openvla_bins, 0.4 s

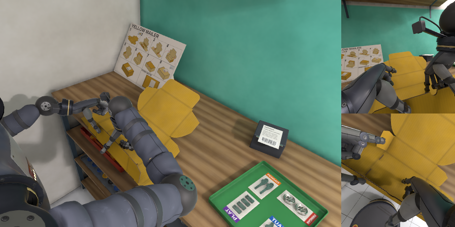R -200 131 856, -51 79 34, 58 3 82, 79, tips 15 -12 123, 16 119 117, 6 44 75, -10 41 67, -22 39 59. L -246 23 914, 67 66 34, -63 75 -21, 69, tips 15 9 124, 15 -106 124, 6 -44 74, -10 -40 66, -21 -39 60. Base. Camera 1501, 6 -79 -61

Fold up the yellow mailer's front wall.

125 135 129 152 143 111 212 128 128 128 127 120 134 128 128 128 128 128 128 128 128 128 90 121 137 128 128 128 176 128 129 128 128 128 128 128 128 128 128 128 128 128 128 128 128 128 128
